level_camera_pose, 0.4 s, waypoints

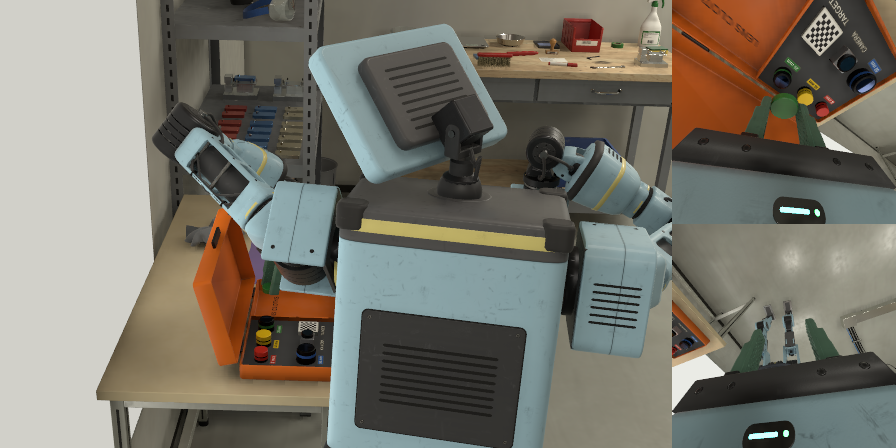R 414 755 1572, 0 100 0, 98 0 -19, 58. L -120 914 1676, -19 98 -10, 43 0 -90, 36. Base. Camera 1052, 1 41 91, 100 -3 0
R603689643500600500598500481058 L470728669481598490543500410036 B500500500

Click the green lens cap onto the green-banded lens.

L468740669481598491541500409028
